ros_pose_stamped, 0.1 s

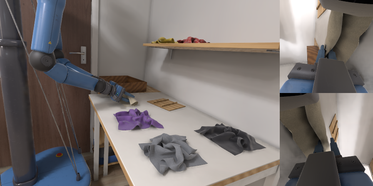R 473 -195 34, 91 -16 -39, 38 -6 92, 27. L 491 -56 32, 92 -13 -38, -37 6 -93, 15. Base. Camera -46 -1047 336, 55 80 -25, 83 -54 8
right_pose: {position: {x: 0.4725, y: -0.1947, z: 0.0339}, orientation: {x: 0.636, y: 0.538, z: 0.356, w: 0.424}}
right_gripper: {position: 0.0273}
left_pose: {position: {x: 0.4910, y: -0.0560, z: 0.0325}, orientation: {x: -0.542, y: 0.628, z: -0.420, w: 0.368}}
left_gripper: {position: 0.0148}
base: {forward: 0.0000, left: 0.0000, turn_left: 0.000}

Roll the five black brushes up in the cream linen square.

right_pose: {position: {x: 0.4702, y: -0.2096, z: 0.0343}, orientation: {x: 0.645, y: 0.531, z: 0.347, w: 0.426}}
left_pose: {position: {x: 0.4912, y: -0.0560, z: 0.0329}, orientation: {x: -0.541, y: 0.629, z: -0.420, w: 0.369}}
left_gripper: {position: 0.0125}
